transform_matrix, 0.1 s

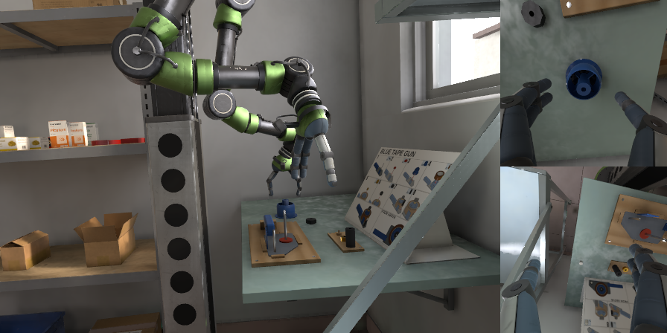R 217 -269 242, 0 0 -100, -26 96 0, 126, tips 0 -75 146, 12 74 147, -12 74 147. L 234 314 102, 1 0 -100, -97 25 -1, 94, tips 0 56 146, 12 -55 147, -12 -54 147. Base. Camera 53 -958 338, 4 99 -10, 100 -4 -6
right matrix: -0.964 -0.264 0.001 0.217 -0.264 0.964 0.000 -0.269 -0.001 0.000 -1.000 0.242; gripper: 0.126; thumb: 0.000 -0.075 0.146; index: 0.012 0.074 0.147; middle: -0.012 0.074 0.147
left matrix: -0.251 -0.968 0.007 0.234 -0.968 0.251 -0.004 0.314 0.002 -0.008 -1.000 0.102; gripper: 0.094; thumb: 0.000 0.056 0.146; index: 0.012 -0.055 0.147; middle: -0.012 -0.054 0.147
base: 0.000 0.000 0.000

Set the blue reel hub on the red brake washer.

right matrix: -0.964 -0.264 0.001 0.217 -0.264 0.964 -0.001 -0.269 0.000 -0.001 -1.000 0.242
left matrix: -0.251 -0.968 -0.005 0.236 -0.968 0.251 0.002 0.320 0.000 0.005 -1.000 0.098; middle: -0.012 -0.055 0.147
